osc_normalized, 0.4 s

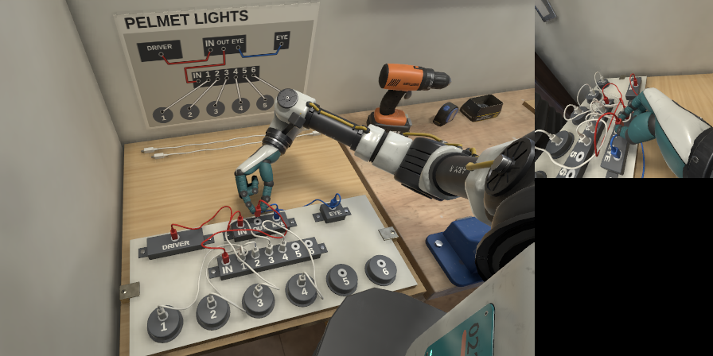R 365 -304 87, -45 62 -64, 78 62 4, 1, tips 15 34 125, 17 57 126, 7 44 67, -10 41 60, -21 40 55. Base. Camera 170 93 677, 27 -61 -74, -89 -45 4

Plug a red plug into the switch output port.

[-0.008, -0.005, -0.091, -0.006, 0.010, 0.000, 1.00, 0.000, 0.000, 0.000, 0.000, 0.000, 0.000, 0.000, 0.000, 0.000, 0.000, 0.000, 0.000, 0.000, 0.000, 0.000, 0.000, 0.000, 0.000]
